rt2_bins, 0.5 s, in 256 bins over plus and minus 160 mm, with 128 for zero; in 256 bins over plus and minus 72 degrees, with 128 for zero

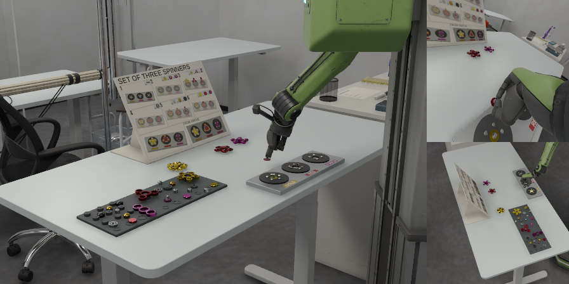R 149 -562 62, 24 0 -97, -19 -98 -5, 0, tips 17 36 106, 19 53 108, 7 44 67, -10 41 60. Camera 282 1114 668, 2 -95 -32, -100 -2 0

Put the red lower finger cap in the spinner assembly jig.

0 63 107 114 122 125 94 255 128 128 128 128 128 128 128 128 128 128 128 128
